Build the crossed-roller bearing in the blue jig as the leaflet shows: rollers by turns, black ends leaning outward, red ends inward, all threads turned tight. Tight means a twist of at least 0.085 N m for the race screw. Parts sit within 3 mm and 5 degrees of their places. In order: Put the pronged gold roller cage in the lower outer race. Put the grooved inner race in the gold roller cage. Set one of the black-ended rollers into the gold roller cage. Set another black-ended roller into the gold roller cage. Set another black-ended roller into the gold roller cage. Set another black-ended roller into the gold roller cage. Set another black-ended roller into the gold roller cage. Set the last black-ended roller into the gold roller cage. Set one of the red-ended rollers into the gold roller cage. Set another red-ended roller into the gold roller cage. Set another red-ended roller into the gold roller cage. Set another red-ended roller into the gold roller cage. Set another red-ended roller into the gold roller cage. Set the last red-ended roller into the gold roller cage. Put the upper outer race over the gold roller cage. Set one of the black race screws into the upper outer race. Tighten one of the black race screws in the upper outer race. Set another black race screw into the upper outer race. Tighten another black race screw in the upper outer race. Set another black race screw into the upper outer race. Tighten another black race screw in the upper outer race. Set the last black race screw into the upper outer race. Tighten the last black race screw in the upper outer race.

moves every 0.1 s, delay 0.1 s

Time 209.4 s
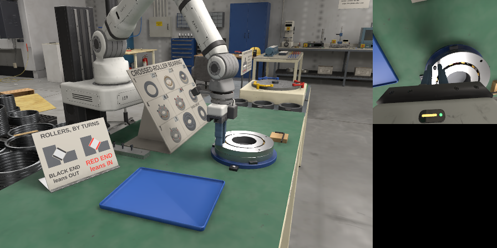C519 R525589455500600500549500587018e480460498

R500499500500496500500
R500499500500477500500
R500500500500457500500
R500500500500447499500
R500500500500445499500
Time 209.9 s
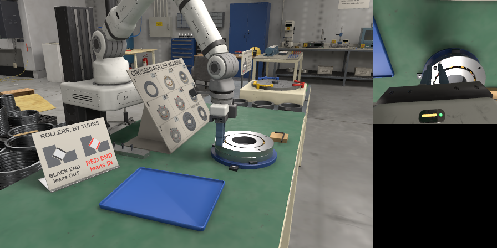C519 R525589455500600500521500598016e480460498

R500499500500445500500
R500500500500445500500
R500500501500445500500
R499500500500445500500
R500499500500444500500
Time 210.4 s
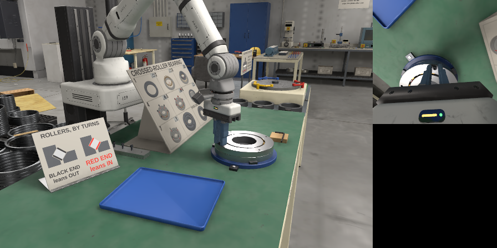C519 R525589455500600500429500571016e480460498

R500500500500445500500
R500500500500445500500
R500500500501445500500
R500500500501444500500
R500500500500444500500
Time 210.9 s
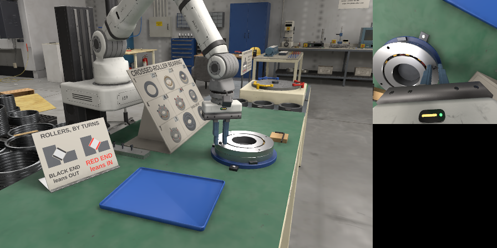C519 R525589455500600500402500478016e480460498

R500499500500445499500
R500499501500445499500
R499500500500445500500
R500500500500445500500
R500500500500445500500
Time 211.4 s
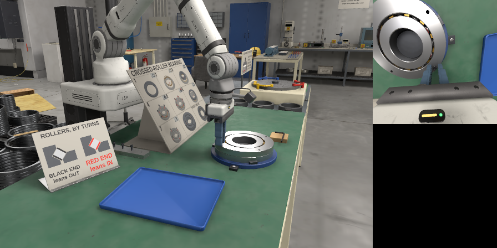C519 R525589455500600500467500406016e480460498

R500500500500445500500
R499500500500444500500
R500500500500444500500
R500499500500445500500
R500499500500445500500
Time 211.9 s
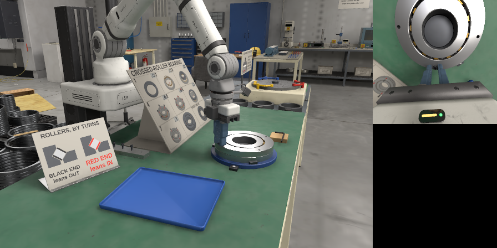C519 R525589455500600500562500422016e480460498

R500500500500445499500
R500500500500448499500
R500500500500467500500
hold
R500500501500498500500
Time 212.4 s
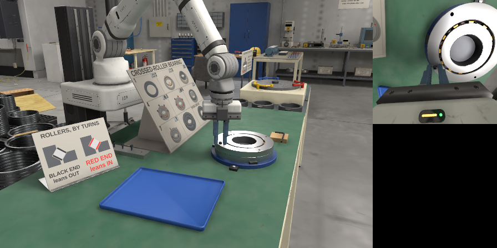C519 R525589455500600500600500498016e480460498

R499499500500500500484
R499499500
hold
hold
hold
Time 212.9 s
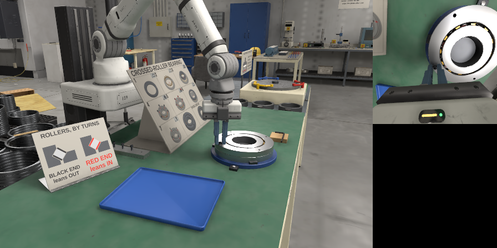C519 R525589455500600500600500500009e480460498

hold
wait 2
R499500500500522500500
R499500500500545500500
R499500500500554500500
R500500500500555500500
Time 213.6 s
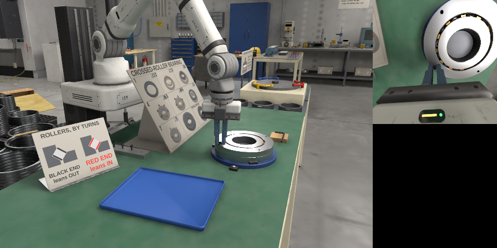C519 R525589455500600500595500469009e480460498

R500500500500555501500
R500500500500555501500
R500500500500555500500
R500500500500555500500
R500500500500555500500
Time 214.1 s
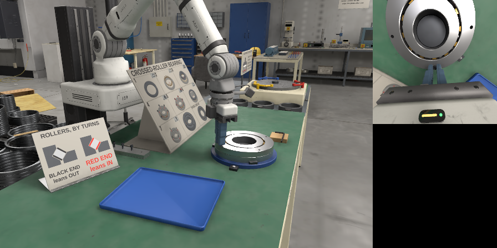C519 R525589455500600500525500403009e480460498

R500500500500555500500
R500500500500555500500
R500500500500555500500
R500500500500555500500
R500500500500555500500
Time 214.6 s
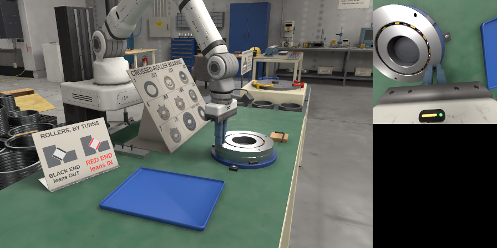C519 R525589455500600500432500427009e480460498

R500500500500555501500
R500500500500555501500
R499500500500555500500
R499500500499555500500
R499500500500556500500
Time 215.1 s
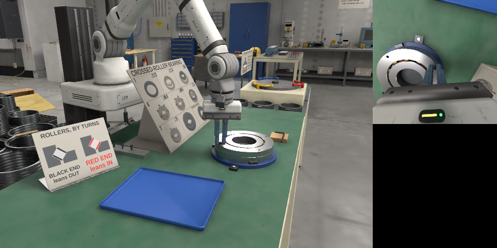C519 R525589455500600500402500518009e480460498

R499500500500555500500
R499500500500555501500
R499500500500555501500
R500500500500556500500
R500500500500556500500
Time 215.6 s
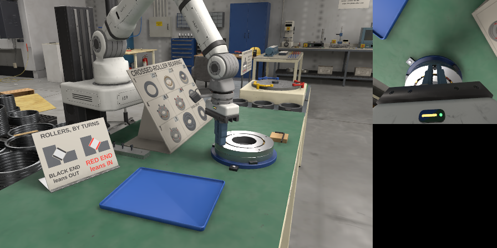C519 R525589455500600500462500592009e480460498

R500500500500555500500
R500500500500551500500
R500500500499533500500
R500500500500513500500
hold
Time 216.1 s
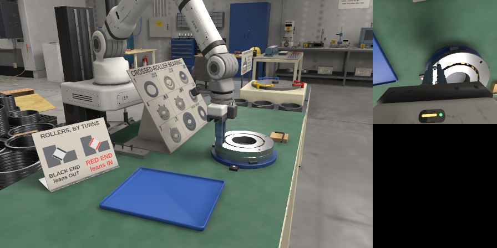C519 R525589455500600500547500588009e480460498

hold
R500500500500500500510
R500500500500500500507
hold
hold
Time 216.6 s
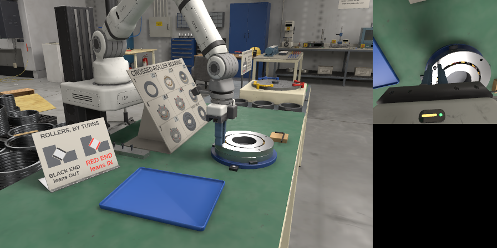C519 R525589455500600500549500587016e480460498

R500500500500498500500
R500499500500484500500
R500499500500469500500
R500500500500462500500
R500500500500463500500
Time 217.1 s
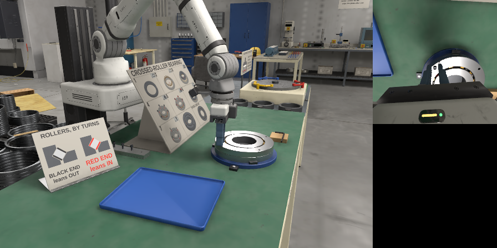C519 R525589455500600500521500598016e480460498

R500500500500477500500
R500500500500491500500
hold
R499500500500500500484
hold
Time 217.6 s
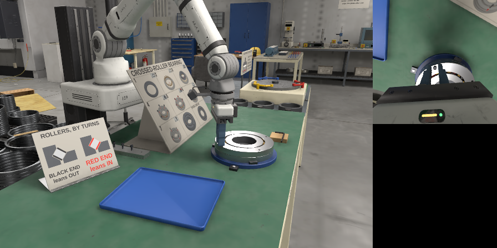C519 R525589455500600500493500600016e480460498

hold
hold
R500499500500504500500
R500499500500519500500
R500499500500532500500
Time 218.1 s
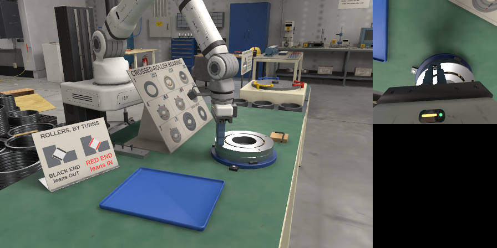C519 R525589455500600500498500600009e480460498

R500499500499525500500
R500500500499511500500
hold
hold
R500500500500500500510
R500500500500500500507
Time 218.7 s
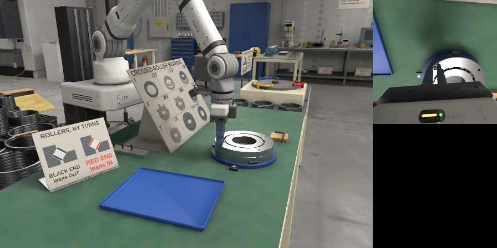C519 R525589455500600500527500596009e480460498

hold
hold
R500499500500496500500
R500499500500477500500
R500500500500460500500
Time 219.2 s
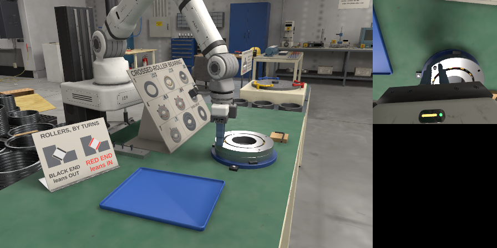C519 R525589455500600500521500598016e480460498

R500500500501468500500
hold
R500500500500498500500
R499500500500500500484
hold
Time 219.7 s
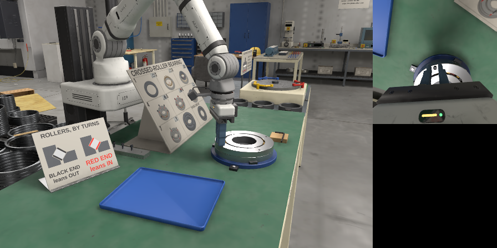C519 R525589455500600500485500599016e480460498

hold
hold
hold
hold
R500500500499502500500
R500500500499510500500
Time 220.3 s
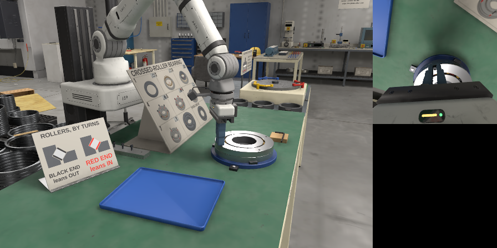C519 R525589455500600501485499599009e480460498

R500500500500517500500
R500500500500513500500
hold
R500500500500501500500
hold
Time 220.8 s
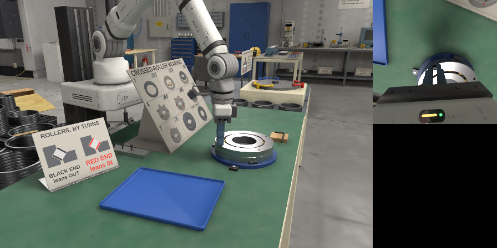C519 R525589455500600500502500600009e480460498

R500500500500500500513
hold
hold
hold
R500499500500497500500
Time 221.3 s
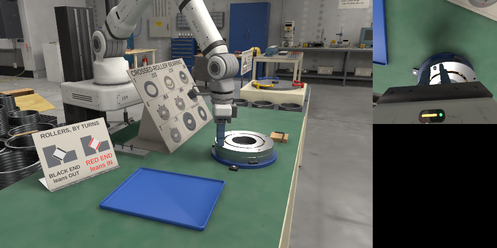C519 R525589455500600500502500600021e480460498

R500499500500479499500
R500500500500460499500
R500500500500450500500
R500500500500447500500
R500500500500447500500
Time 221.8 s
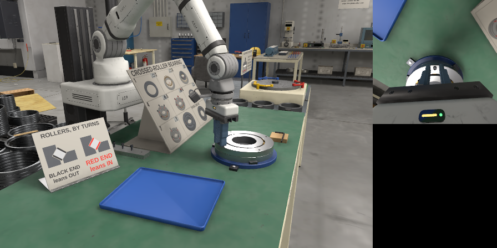C519 R525589455500600500447500585021e480460498

R499500500500448500500
R500499500500448500500
R500499500500447500500
R500500500500447500500
R500500501500448500500
